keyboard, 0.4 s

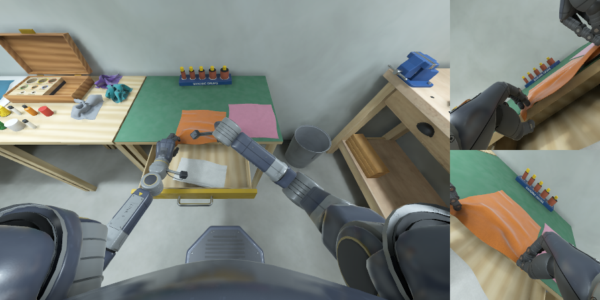R -23 544 422, -1 100 7, -11 -7 99, 0, tips 14 47 123, 23 45 124, 5 53 127, -10 43 56, -22 41 51. L -230 583 422, 5 71 70, -4 70 -71, 29, tips 15 -26 124, 23 -69 125, 6 -71 125, -10 -40 66, -21 -39 60. Base. Head 0 56. Camera 1399, 0 83 56, 100 0 0

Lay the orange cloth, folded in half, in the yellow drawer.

L> r5 w2 x6 thumb 0 -5 0 index 0 -2 0
